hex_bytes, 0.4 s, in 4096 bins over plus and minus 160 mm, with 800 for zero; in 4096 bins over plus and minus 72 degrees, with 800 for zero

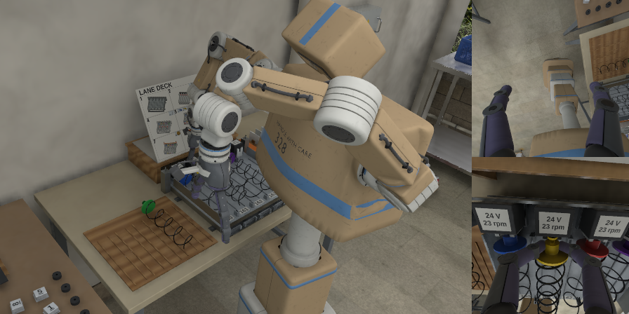R -57 1015 1460, 5 100 -6, 72 0 69, 16, tips 0 -14 145, 0 19 145. L 1 610 702, 0 100 0, -47 0 88, 126, tips 0 75 146, 0 -74 147. Base. Camera 1105, 5 55 83, 100 -9 0

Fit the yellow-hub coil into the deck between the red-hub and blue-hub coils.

8088018AB800800800FDB8008008008008008007FC7FC7FF800800800000800800800800800800800800800
